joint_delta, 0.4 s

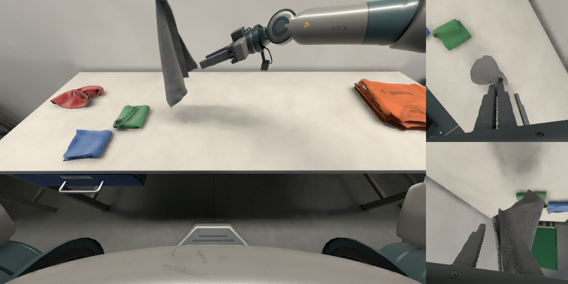R joints 113 36 -110 101 -54 19 -21, 695 23 1052, 34 82 -46, -92 38 0, 45. L joints 141 15 -123 64 132 -91 103, 675 135 1231, 21 0 -98, 89 -42 19, 4. Torso joints 569. Base. Head 0 52. Camera 131 -1 1287, 61 0 -79, 0 -100 0

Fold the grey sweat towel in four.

R464434512440499489493497 L500500500500500500502496 B500500500
